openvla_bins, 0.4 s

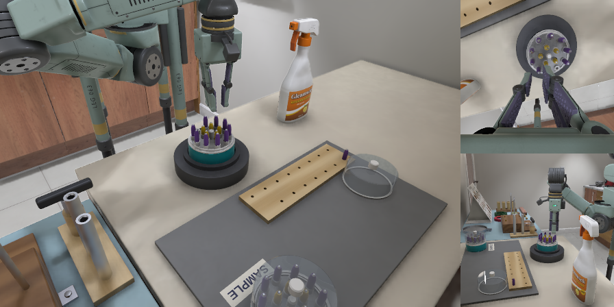R -28 -121 662, -2 80 60, -93 20 -31, 20. Base. Camera 456, 2 -80 -60

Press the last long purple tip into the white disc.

202 143 131 128 141 138 43 128 128 128
